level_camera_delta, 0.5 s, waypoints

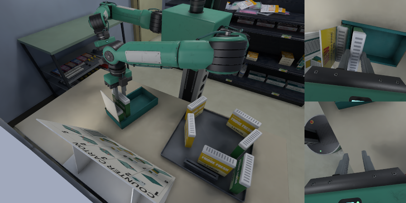R -244 458 800, 23 94 -26, -73 -1 -68, 34. L -153 474 509, -7 100 -6, 72 9 69, 28. Base. Camera 617, 0 71 70, 100 1 0

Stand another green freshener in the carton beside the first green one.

R500500500500500500500 L501534501497500505472 B500500500
